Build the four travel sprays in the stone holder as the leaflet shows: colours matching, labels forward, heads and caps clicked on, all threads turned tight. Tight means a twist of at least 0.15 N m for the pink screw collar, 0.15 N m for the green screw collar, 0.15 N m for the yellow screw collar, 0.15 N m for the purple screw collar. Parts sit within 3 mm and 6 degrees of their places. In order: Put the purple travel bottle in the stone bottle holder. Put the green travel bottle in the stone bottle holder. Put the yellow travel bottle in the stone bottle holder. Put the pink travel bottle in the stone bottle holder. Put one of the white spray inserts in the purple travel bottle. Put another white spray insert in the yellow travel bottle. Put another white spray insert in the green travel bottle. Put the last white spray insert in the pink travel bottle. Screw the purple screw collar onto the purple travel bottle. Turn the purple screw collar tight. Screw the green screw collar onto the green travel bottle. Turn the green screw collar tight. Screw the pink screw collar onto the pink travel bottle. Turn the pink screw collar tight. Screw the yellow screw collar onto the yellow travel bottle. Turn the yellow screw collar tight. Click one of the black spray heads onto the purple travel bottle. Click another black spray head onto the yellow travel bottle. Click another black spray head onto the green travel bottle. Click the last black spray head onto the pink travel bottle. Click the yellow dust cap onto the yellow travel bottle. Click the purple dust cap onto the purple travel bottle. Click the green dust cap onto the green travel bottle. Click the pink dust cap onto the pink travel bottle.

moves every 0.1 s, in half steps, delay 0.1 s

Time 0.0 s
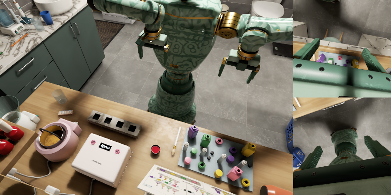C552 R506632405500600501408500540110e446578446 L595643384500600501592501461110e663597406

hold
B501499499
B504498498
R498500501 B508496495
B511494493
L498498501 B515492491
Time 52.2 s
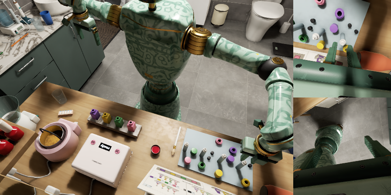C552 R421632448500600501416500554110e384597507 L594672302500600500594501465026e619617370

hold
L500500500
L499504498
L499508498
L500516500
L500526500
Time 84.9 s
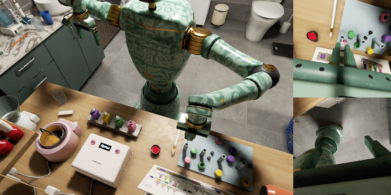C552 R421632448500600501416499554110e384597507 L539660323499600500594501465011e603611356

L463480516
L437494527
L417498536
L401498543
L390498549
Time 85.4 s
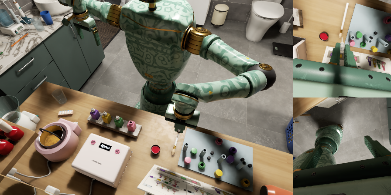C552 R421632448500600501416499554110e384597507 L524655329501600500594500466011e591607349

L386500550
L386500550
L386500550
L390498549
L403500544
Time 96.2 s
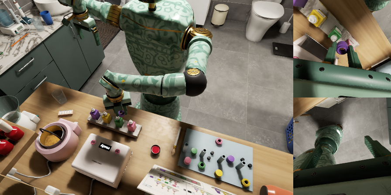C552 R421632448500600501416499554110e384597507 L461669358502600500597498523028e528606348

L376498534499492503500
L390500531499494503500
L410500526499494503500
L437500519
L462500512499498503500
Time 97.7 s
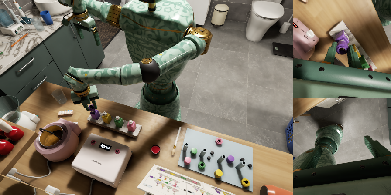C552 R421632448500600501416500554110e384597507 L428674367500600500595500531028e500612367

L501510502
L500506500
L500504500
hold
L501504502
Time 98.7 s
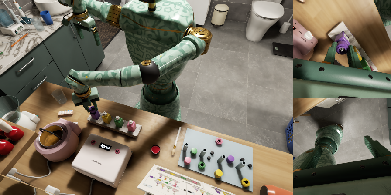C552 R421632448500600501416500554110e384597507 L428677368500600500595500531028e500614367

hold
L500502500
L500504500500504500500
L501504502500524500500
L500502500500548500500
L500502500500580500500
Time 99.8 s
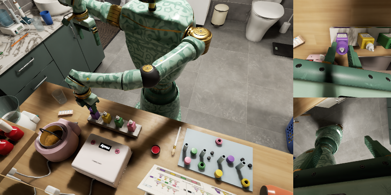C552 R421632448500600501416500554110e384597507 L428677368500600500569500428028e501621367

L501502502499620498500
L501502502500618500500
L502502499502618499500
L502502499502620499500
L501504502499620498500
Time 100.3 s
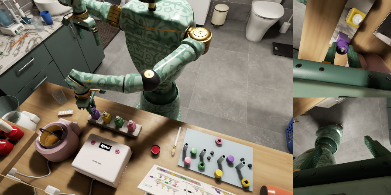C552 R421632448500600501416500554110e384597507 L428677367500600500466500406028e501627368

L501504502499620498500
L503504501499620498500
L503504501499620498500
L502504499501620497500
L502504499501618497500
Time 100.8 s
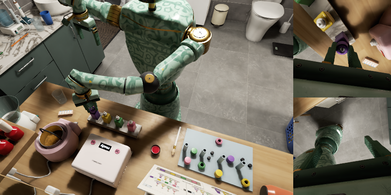C552 R421632448500600501416500554110e384597507 L428677368499600500401499489028e500631369

L503504501499618498500
L503504501499620498500
L502504499499620498500
L502504499499620498500
L502504499500620500500
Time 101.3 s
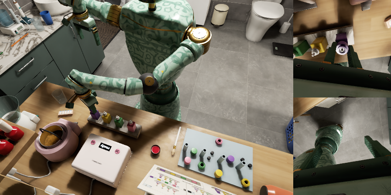C552 R421632448500600501416500554110e384597507 L428677368500600500436500577028e499634371

L502504499500614500500
L502504499499594498500
L502504499499568498500
L502504499500536500500
hold
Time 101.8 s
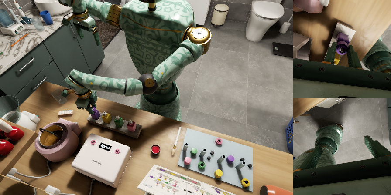C552 R421632448500600501416500554110e384597507 L428677368500600500522500597028e499636373

hold
hold
L502504499499500498511
hold
hold
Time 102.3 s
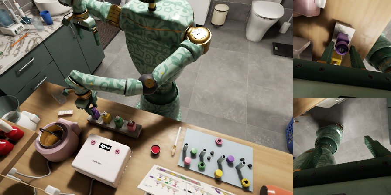C552 R421632448500600501416500554110e384597507 L428678367500600501527499596039e499637373

hold
L501498502498490501500
L500496500498470501500
L500496500500442500500
L500498500501410502500
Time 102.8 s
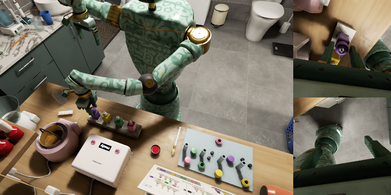C552 R421632448500600501416500554110e384597507 L428678368500600500505500600039e499636372

L502498499499388503500e505484485
L502498499498382501500
L500498500500382500500
L501498502500382500500
L501500502500382500500
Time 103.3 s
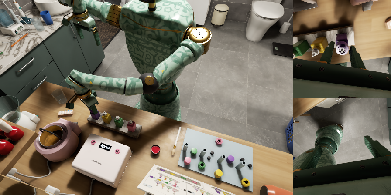C552 R421632448500600501416500554110e384597507 L428678368500600500414500551039e500632370

L500498500501382502500
L502498499499382503500
L503498501500382500500
L501498502500382500500
L500500500500382500500
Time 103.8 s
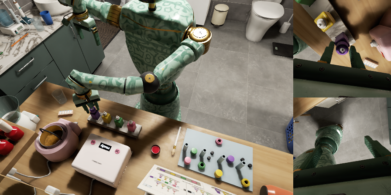C552 R421632448500600501416500554110e384597507 L428678368500600500416500446039e500629368

L500500500500382500500
L500498500500382500500
L501498502500382500500
L501498502501382502500
L503498501499382503500
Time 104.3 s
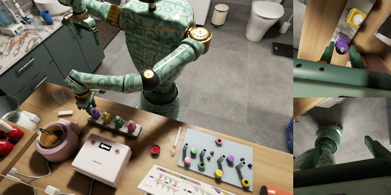C552 R421632448500600501416500554110e384597507 L428678368500600500511500401039e500625368

L502498499500382500500e501474497
L500498500500382500500
L500498500500382500500
L500498500501384502500
L501498502501384502500
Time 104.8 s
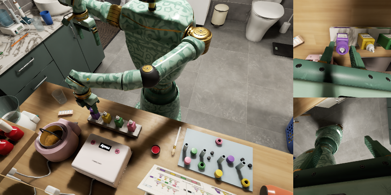C552 R421632448500600501416500554110e384597507 L428678368500600500590500455039e500620367

L501498502500398500500
L501498502500426500500
L500498500498456501500
hold
L503500501500496500479
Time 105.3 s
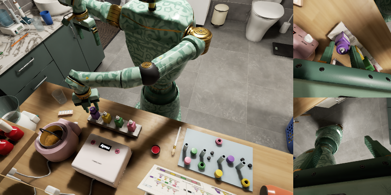C552 R421632448500600501416500554110e384597507 L428678368500600500597500524039e500616368

hold
hold
L500500500
L500500500500512500500
L500500500500530500500
L500502500500558500500
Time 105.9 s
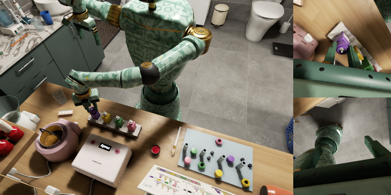C552 R421632448500600501416500554110e384597507 L428678368500600500598500518028e500617367

L502502499500590500500
L502502499500612500500
L502502499501618497500
L500502500501618497500
L502502499499620498500
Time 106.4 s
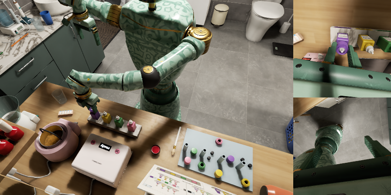C552 R421632448500600501416500554110e384597507 L428678368500600500581500442028e501621367

L502502499500620500500e500514500
L502502499500620500500
L502502499499618498500
L502502499499618498500
L502502499499618498500
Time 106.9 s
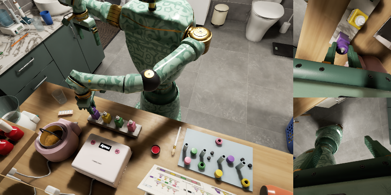C552 R421632448500600501416500554110e384597507 L428678368500600501484501401028e501625368

L502502499497618499500
L502502499497618499500
L502502499500618500500
L502504499500618500500
L500502500499618498500
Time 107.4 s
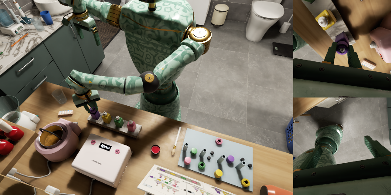C552 R421632448500600501416500554110e384597507 L428678368500600501405500470028e500630369

L500502500497618499500
L502504499500618500500
L502504499500618500500
L500504500500618500500
L501504502500620500500
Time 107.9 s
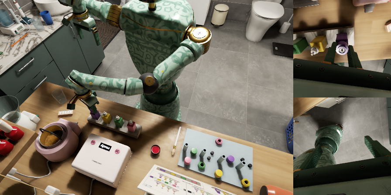C552 R421632448500600501416500554110e384597507 L428678368500600500431500572028e500634371

L503504501500620500500
L503504501500602500500
L502504499500574500500
L500504500502544499500
L500504500502518499500
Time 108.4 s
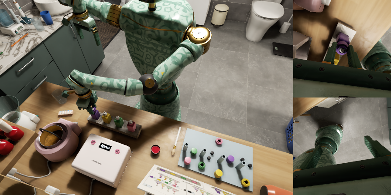C552 R421632448500600501416500554110e384597507 L428678368499600500520500598028e499637372

L503504501500504500500
hold
hold
hold
L500504500500498500511
hold
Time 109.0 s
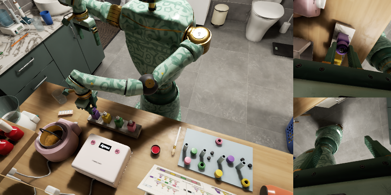C552 R421632448500600501416500554110e384597507 L428678368499600500528500596028e499637372

L501502502
hold
L503498501500490500500
L502498499500470500500
L500496500500440500500
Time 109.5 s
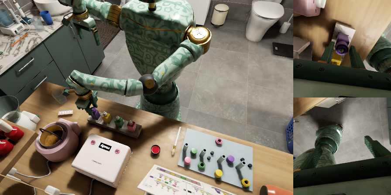C552 R421632448500600501416500554110e384597507 L428679368500600500522500598039e499637372

L500498500500408500500
L500498500500390500500
L500498500500384500500e503484490
L501498502500382500500
L502498499498380501500
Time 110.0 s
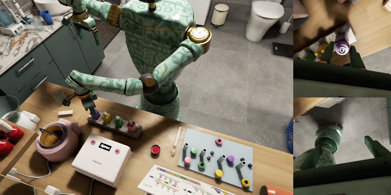C552 R421632448500600501416500554110e384597507 L428678368500600500445500583039e499634371

L500498500498382501500
L501500502500382500500
L501498502501382502500
L502498499498382501500
L502498499500382500500
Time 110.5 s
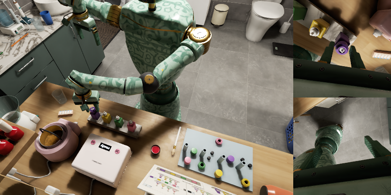C552 R421632448500600501416500554110e384597507 L428678368500600500403500476039e500630369

L500498500500382500500
L501500502501382502500
L501498502499382503500
L502498499500382500500
L500498500500384500500e499476498
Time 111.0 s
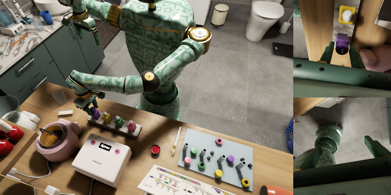C552 R421632448500600501416500554110e384597507 L428678368500600500478499402039e501626368

L501498502501384502500
L500498500501382502500
L500498500500382500500
L501498502500382500500
L503500501501382502500
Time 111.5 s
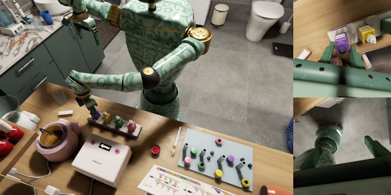C552 R421632448500600501416500554110e384597507 L428678368500600500577499436039e500621367

L502498499501382502500
L500498500500398500500
L501498502500426500500
L501500502500456500500
L500498500500482500500
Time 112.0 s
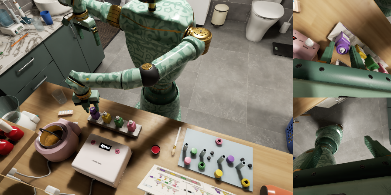C552 R421632448500600501416500554110e384597507 L428678368500600500599500516039e500617367

L500498500501496502479
hold
hold
hold
L501500502500512500500
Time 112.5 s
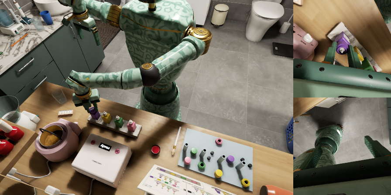C552 R421632448500600501416500554110e384597507 L428678368500600500597500524029e500617367

L501500502500530500500
L501500502500558500500e496504501
L500500500499592498500
L502502499499612498500
L502502499500616500500
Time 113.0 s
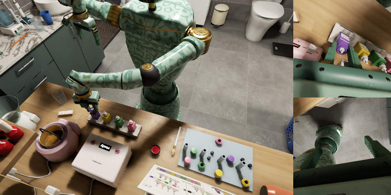C552 R421632448500600501416500554110e384597507 L428678368500600500598500481029e500618367

L502502499500618500500
L502502499499618498500
L502502499499618498500
L502502499499618498500
L502502499499618498500
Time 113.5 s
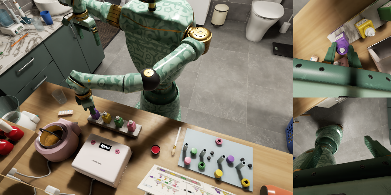C552 R421632448500600501416500554110e384597507 L428678368500600500517500401029e501625367

L502502499499618498500
L502502499499618498500
L502502499500618500500
L502502499500618500500
L500502500498618501500
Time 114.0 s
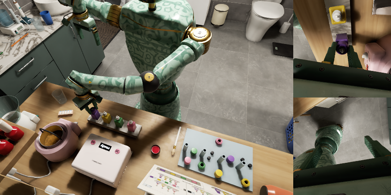C552 R421632448500600501416500554110e384597507 L428678368500600501419500441029e500630369

L500502500498618501500
L500502500500618500500
L500502500500618500500
L502502499500618500500
L503502501500618500500
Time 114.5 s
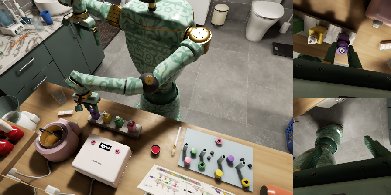C552 R421632448500600501416500554110e384597507 L428678368500600500411500545029e500634371

L501502502500620500500e499508504
L500502500500620500500
L500502500500618500500
L503502501499602498500
L503502501499574498500
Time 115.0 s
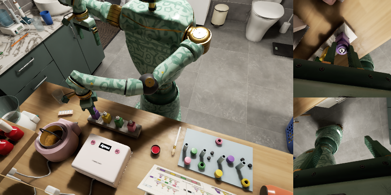C552 R421632448500600501416500554110e384597507 L428679368500600500500500600029e499636372

L502502499502544499500
L500502500502518499500
hold
L501502502500500500500
hold
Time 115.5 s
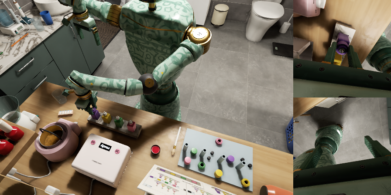C552 R421632448500600501416500554110e384597507 L428679368500600500528500596029e499636373

hold
L503502501500498500510
hold
hold
hold
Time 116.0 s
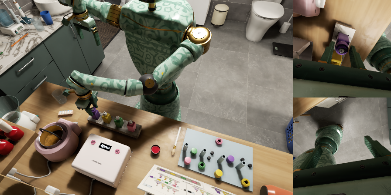C552 R421632448500600501416500554110e384597507 L428679368500600500528500596039e499637372

L500498500500492500500
L500498500500478500500
L500498500500452500500
L500498500500416500500
L500498500500394500500
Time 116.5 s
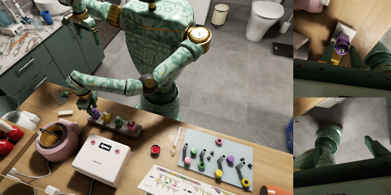C552 R421632448500600501416500554110e384597507 L428679368500600500501500600039e499636372

L500498500498386501500
L503498501498386501500
L503500501499386503500
L500498500499386503500
L500498500500384500500
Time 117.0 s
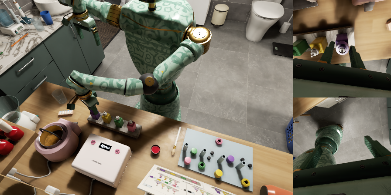C552 R421632448500600501416500554110e384597507 L428679368500600500413500549039e500633370

L501498502500384500500
L501498502500386500500e504482492
L502498499500386500500
L502500499500386500500
L500498500501386502500
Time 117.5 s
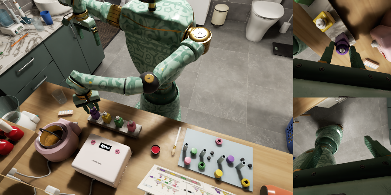C552 R421632448500600501416500554110e384597507 L428679368500600500410500456039e500630369

L501498502501386502500
L501498502500386500500
L501500502500386500500
L500498500498386501500
L502498499500386500500
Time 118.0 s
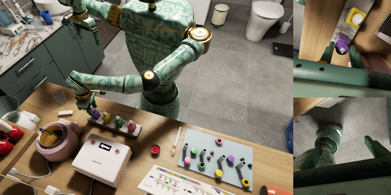C552 R421632448500600501416500554110e384597507 L428679368500600500506500400039e500625368

L500498500501386502500
L500498500501386502500e501476496
L501498502500404500500
L502498499500436500500
L502498499500466500500
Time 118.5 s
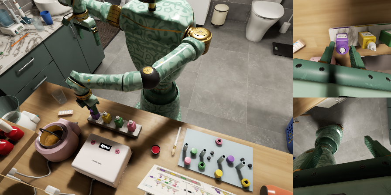C552 R421632448500600501416500554110e384597507 L428679368500600500586500449039e500620367

L501500502500486500500
L501500502500496500479
hold
hold
hold
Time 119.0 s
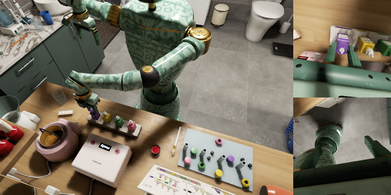C552 R421632448500600501416500554110e384597507 L428679368500600500591500459029e500620367

L500498500500514500500
L500500500500534500500
L501500502500562500500
L503500501500594500500
L502500499500612500500
